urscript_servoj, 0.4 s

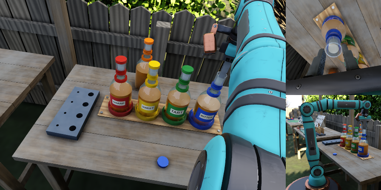R joints 33 -10 102 0 88 -85, 469 -267 296, 0 0 -100, -79 62 0, 36. Camera -23 169 691, 70 -19 -69, -18 -98 9
servoj([0.5803, -0.1826, 1.7836, -0.0001, 1.5401, -1.4835])
rq_move(171)

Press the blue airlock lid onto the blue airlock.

servoj([0.5705, -0.2074, 1.7869, -0.0001, 1.5618, -1.4736])
